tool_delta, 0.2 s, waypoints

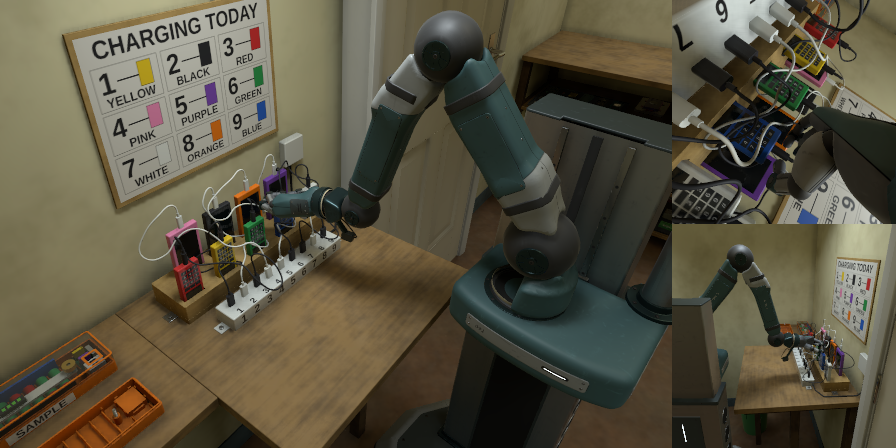R -125 605 948, -34 22 91, -94 0 -35, 12, tips 17 27 107, 18 66 108, 7 43 70. Base. Camera 749, 0 59 81, 100 0 0

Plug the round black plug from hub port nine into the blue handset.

R500500495500500500509t499491502i498512503m500500504 B500500500
